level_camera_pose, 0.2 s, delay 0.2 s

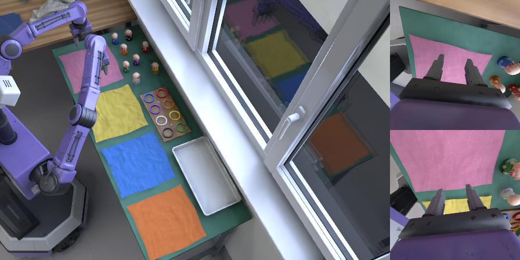R -283 1597 1199, 0 100 0, 87 0 49, 51. L -383 1596 1385, 0 100 0, 87 0 49, 51. Base. Camera 2410, 9 86 50, 99 -11 0
R429899550500600500587500549051 L404899596500600500587500549051 B500500500

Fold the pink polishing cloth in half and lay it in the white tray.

R429900551500600500588500547051 L405899596500600500588500547051
